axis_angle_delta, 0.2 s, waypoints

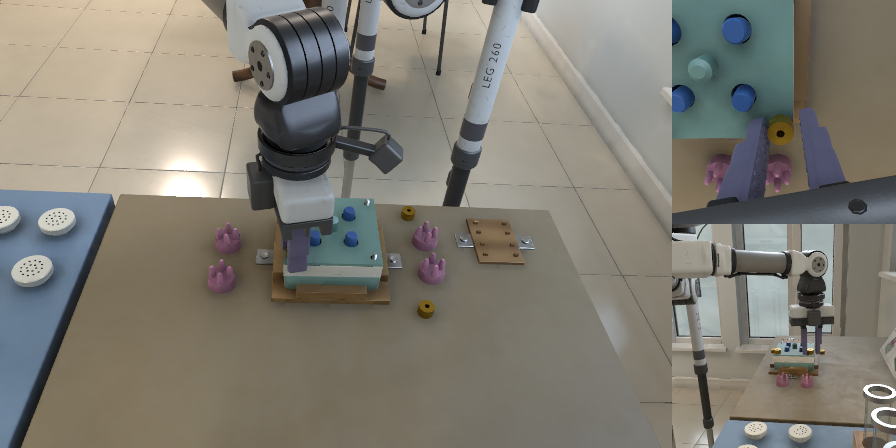R 706 12 67, 0 1 -100, 82 57 1, 24. Base. Camera 1074 155 489, -70 -19 -69, -33 94 8

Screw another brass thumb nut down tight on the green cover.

position: 0.0 0.0 0.0; rotation: 0.00 0.00 1.00 31.0
base: 0.0 0.0 0.0
